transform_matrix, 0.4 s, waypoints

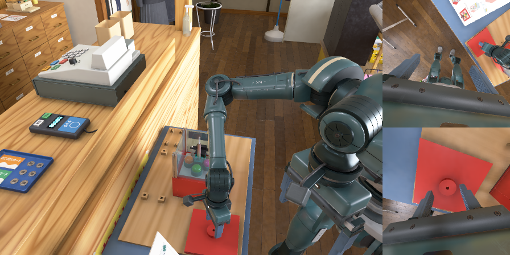R 417 -184 66, 1 0 -100, -9 -100 0, 58. L 406 94 448, 0 0 -100, 0 -100 0, 110. Base. Camera 717 275 876, -34 -72 -61, -91 42 1
right matrix: 0.996 -0.094 0.011 0.417 -0.094 -0.996 0.000 -0.184 0.011 -0.001 -1.000 0.066; gripper: 0.058
left matrix: 1.000 0.002 0.001 0.406 0.002 -1.000 0.000 0.094 0.001 0.000 -1.000 0.448; gripper: 0.110
base: 0.000 0.000 0.000

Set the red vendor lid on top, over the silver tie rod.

right matrix: 0.996 -0.094 -0.001 0.412 -0.094 -0.996 -0.001 -0.186 -0.001 0.001 -1.000 0.035
